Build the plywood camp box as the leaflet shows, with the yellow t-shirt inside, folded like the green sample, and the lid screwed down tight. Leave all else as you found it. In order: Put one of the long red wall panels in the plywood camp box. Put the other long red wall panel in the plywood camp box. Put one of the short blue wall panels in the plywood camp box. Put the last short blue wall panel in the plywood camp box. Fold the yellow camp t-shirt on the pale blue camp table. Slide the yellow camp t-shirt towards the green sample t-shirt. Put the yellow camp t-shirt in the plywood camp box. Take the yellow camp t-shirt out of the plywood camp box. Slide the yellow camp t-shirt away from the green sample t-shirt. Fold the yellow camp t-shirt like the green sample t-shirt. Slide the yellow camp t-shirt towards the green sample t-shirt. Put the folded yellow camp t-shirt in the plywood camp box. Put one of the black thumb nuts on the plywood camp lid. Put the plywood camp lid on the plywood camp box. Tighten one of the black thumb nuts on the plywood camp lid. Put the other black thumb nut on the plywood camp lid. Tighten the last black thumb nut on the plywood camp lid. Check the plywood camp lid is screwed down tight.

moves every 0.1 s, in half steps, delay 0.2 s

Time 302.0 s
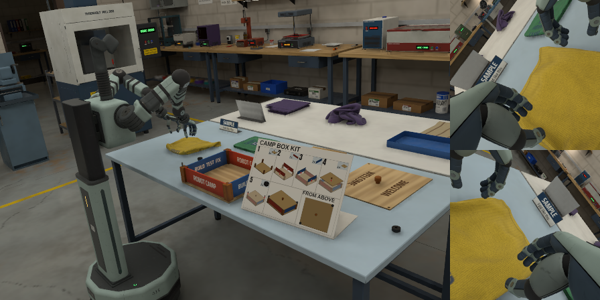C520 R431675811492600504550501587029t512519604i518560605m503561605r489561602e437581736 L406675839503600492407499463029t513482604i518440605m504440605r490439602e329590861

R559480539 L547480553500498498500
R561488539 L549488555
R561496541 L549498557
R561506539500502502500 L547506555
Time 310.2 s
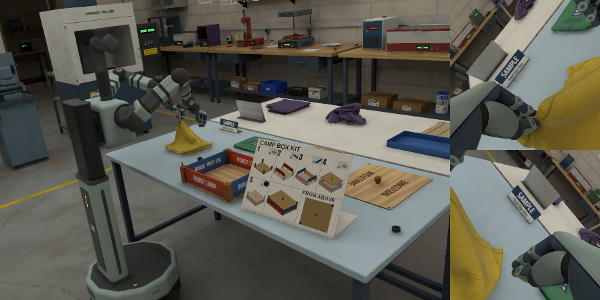C520 R446665819491599507564501577000t512536604i518543606m503541605r489542603e436580737 L414665852505599491414500449000t512468605i520459605m502459606r490462602e330587859

R480482482 L480482482
R491492491 L491490491
hold
hold
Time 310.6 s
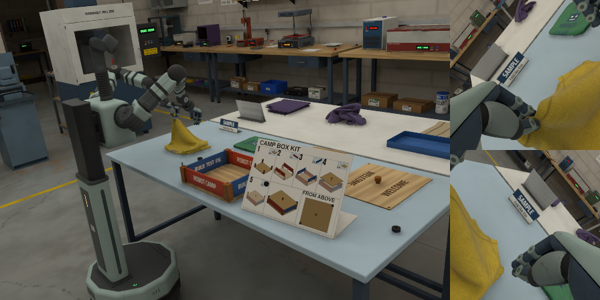C520 R440659814492599507564500577000t512537604i519543606m503541605r489542603e434575733 L408660848505600491414500449000t512468605i520459605m502459606r490462602e326583858

hold
hold
hold
R496498498i499498499 L498498496500500498500
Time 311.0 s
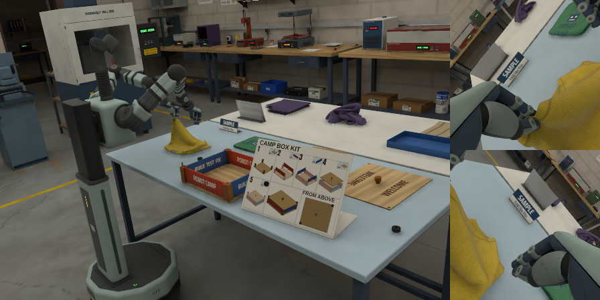C520 R440659814492599506564500577000t512537604i519543606m503541605r489542603e433575733 L408660847505600491414499449000t512468605i520459605m502459606r490462602e325582858

hold
hold
hold
Ri500497499
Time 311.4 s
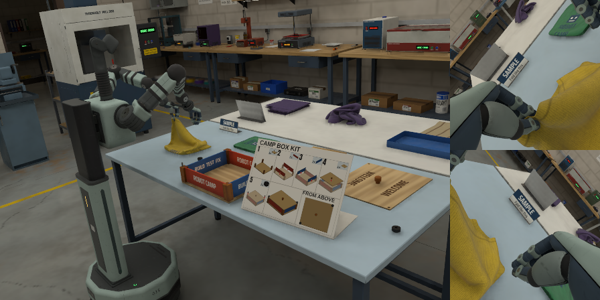C520 R439659814492599506564500577000t512537604i518543606m503541605r489542603e433574733 L408660847505599491414500449000t512468605i520459605m502459606r490462602e325582858

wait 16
Ri499498499
hold
Rt500503498
hold
hold
R500504502500498500500t500502499i500498500r500501500 L502502500e505510505
R505510507500496500500t500495500i501505501m500506500r500507500 L506508503500502500500
R510516515500494500500t499483501i501514502m500515501r500515501 L509514507500504500500
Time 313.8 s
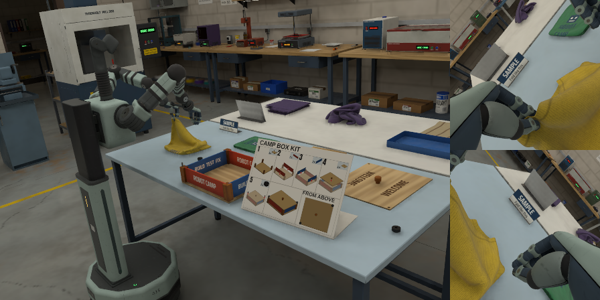C520 R439659814492599506564500577000t512537603i518544606m503541605r489542603e433574733 L408660847505599491414500449000t512468605i520459605m502459606r490462602e325582858

R513520521502492500500t499477501i501519500m500522500r500517500 L511518507500506500500
R513524521502490500500i500518500r501511499 L513520507500506500500
R513522521500490500500r500508499 L513518509500506500500
R513522521500492500500t501496500i499505498m500504500r500506500 L513520507500506500500
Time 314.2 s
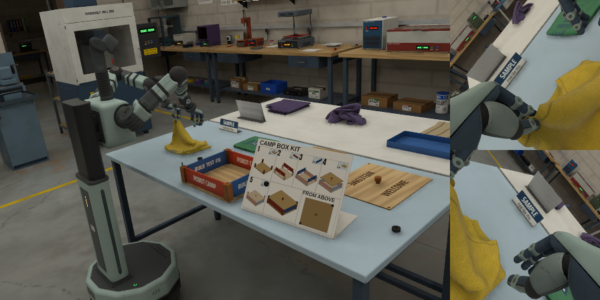C520 R442663818492599506560500580025t511520604i519557608m503558606r489557603e435577735 L411663849505599491412500452000t512468605i520459605m502459606r490462602e326585860

R513522521500492500500t501499500 L513520507500506500500
R515524520500492500500 L513520507500506498500
R513524521502492500500t501501500i499500500 L513518509500506498500
R513522521502492500500 L513518509500504500500
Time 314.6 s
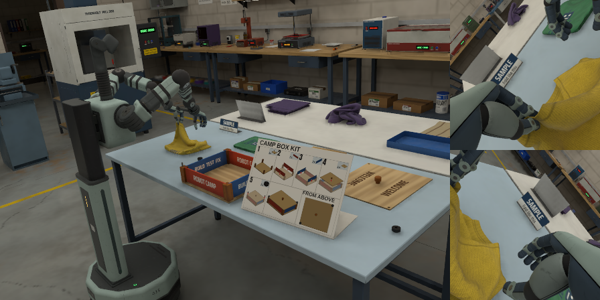C520 R445669822491599505554500584038t512513604i518564606m503564605r489564602e437582739 L414668851504599490410499456000t512468605i520459605m502459606r490462602e329588861

R515522520500490500500 L513520507502506500500
R513524521500490500500 L513520507502506500500
R513524521502492500500 L513520509500506500500
R513522521502492500500 L513520509500506500500
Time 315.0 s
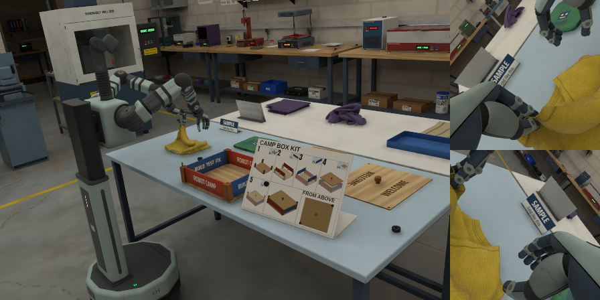C520 R448674827491599505548500588037t513514604i518564606m503564605r489564603e438587743 L417673853504599491408500460000t512468605i520459605m502459605r490462602e331592861

R513520521500492500500 L513518507500506500500
R510516517500494500500 L511514505
R505512509500496500500 L506510501500502500500
R502506504 L502504500
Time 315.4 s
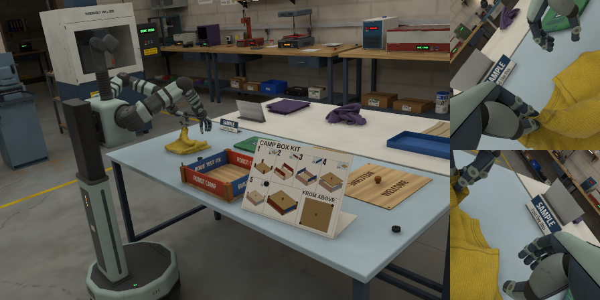C520 R451679832490599505542500591037t513514604i518564606m503564605r489564603e438593747 L420677855503599490407500464000t512468605i520459605m502459605r490462602e334595861

hold
hold
hold
hold
hold
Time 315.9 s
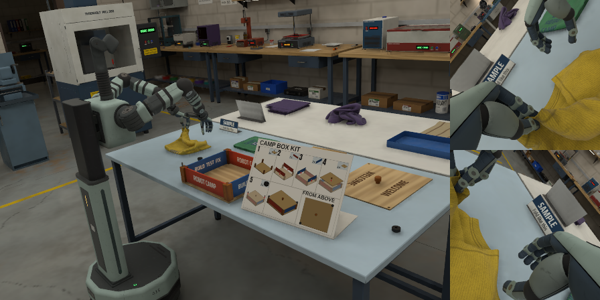C520 R452680833490599504541500591037t513514604i518564606m503564605r489564603e438594749 L421678855503599490407500464000t512468605i520459605m502459605r490462602e335596861

R492504501
R486512504
R479518509500498500500e501522512
R475522511e500524516
R473526511
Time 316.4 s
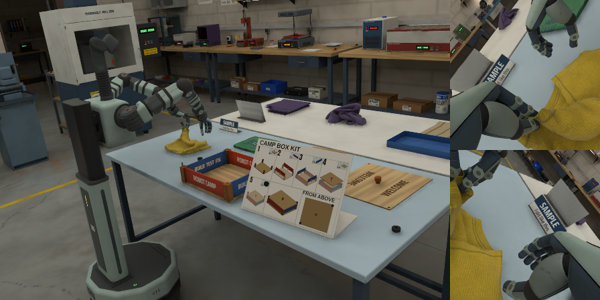C520 R450682834490599504541500591037t513514604i518564606m503564605r489564603e438595750 L421678855503599490407499464000t512468605i520459605m502459605r490462602e335596861

R475528511
R481532508
R488536503
R494538501
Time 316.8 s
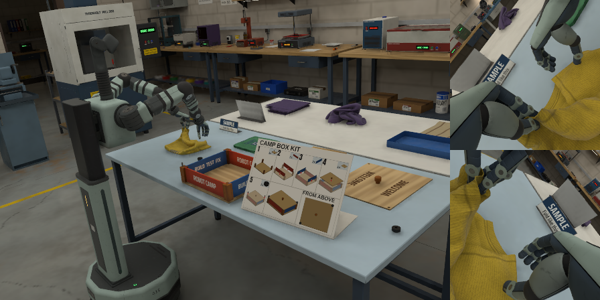C520 R445688837490599504541500591037t513514604i518564606m503564605r489564603e437599754 L421678855503599490407499464000t512468605i520459605m502459605r490462602e335596861

R498536498
R500530498
R500522498
hold
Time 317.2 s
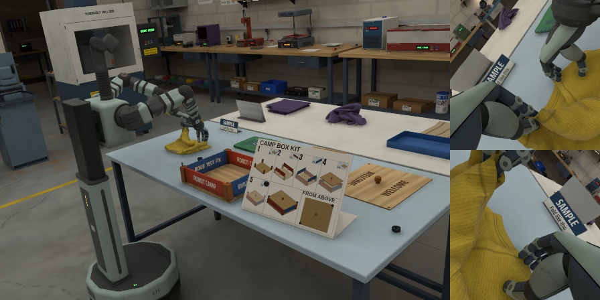C520 R444697838490599504541500591037t513514604i518564606m503564605r489564603e437605756 L421678855503599490407499464000t512468605i520459605m502459605r490462602e335596861

R498502498
hold
hold
hold
hold
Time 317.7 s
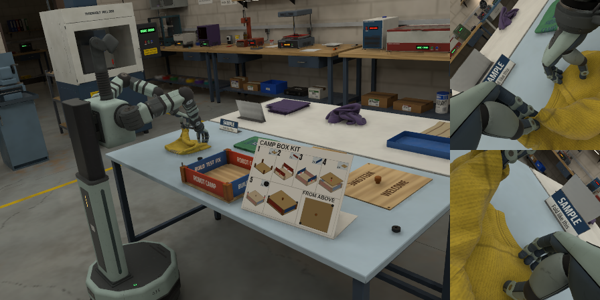C520 R444698838490599504541500591037t512514604i518564606m503564605r489564603e437607757 L421678855503599490407500464000t512468605i520459605m502459605r490462602e335596861

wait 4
Rt500503501i500496500m500497500r500497500
R500502498t500505500i500494500m500495500r500494500
R500502500i500494500m500495500
Rt500506500i500493500m500495500r500494500
R500502500i500493500m500495500r500494500
R500502500t500505500i500493500m500495500r500494500
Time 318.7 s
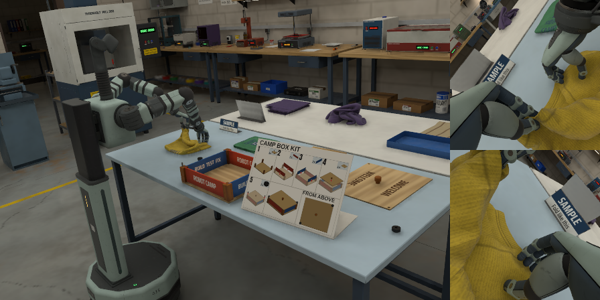C520 R444698838490599504541500591031t512516605i517559606m503560605r489559603e437607757 L421678855503599490407500464000t512468605i520459605m502459605r490462602e335596861

R500502500t500507500i500493500m500495500r500494500
R500502500i500493500m500495500r500494500
R500502500t500508499i500493499m500494499r500494499
R500504500t500508499i500492499m500494500r500494499
